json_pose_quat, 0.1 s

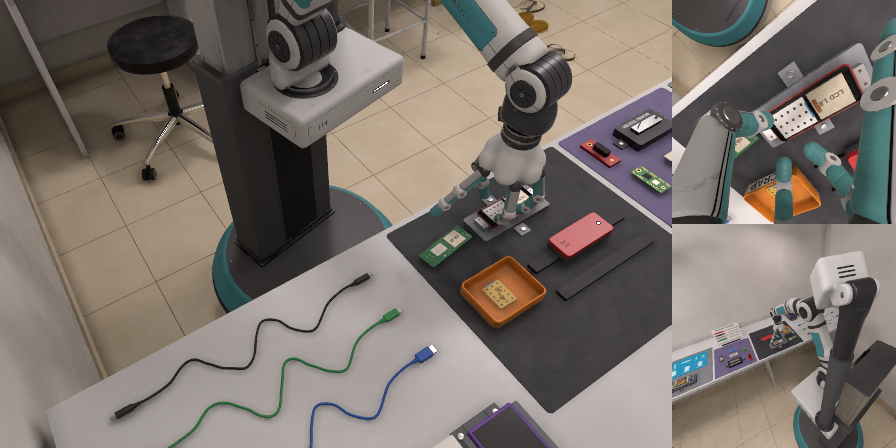R 582 -24 63, -4 -3 -100, 98 -18 -3, 44, tips 0 -30 147, 112 -36 130, 18 25 146, -18 24 147, -112 -36 130. Base. Camera 884 -683 811, -48 44 -76, 70 71 -3
{"arm": {"position": [0.582, -0.024, 0.063], "rotation": [0.002, -0.769, -0.639, 0.023], "gripper": 0.044, "thumb": [0.000, -0.030, 0.147], "index": [0.112, -0.036, 0.130], "middle": [0.018, 0.025, 0.146], "ring": [-0.018, 0.024, 0.147], "little": [-0.112, -0.036, 0.130]}, "base": [0.000, 0.000, 0.000]}

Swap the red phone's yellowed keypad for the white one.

{"arm": {"position": [0.571, -0.070, 0.070], "rotation": [0.000, -0.750, -0.661, 0.013], "gripper": 0.045, "thumb": [0.000, -0.030, 0.146], "index": [0.113, -0.037, 0.129], "middle": [0.017, 0.024, 0.147], "ring": [-0.018, 0.025, 0.147], "little": [-0.113, -0.037, 0.129]}}
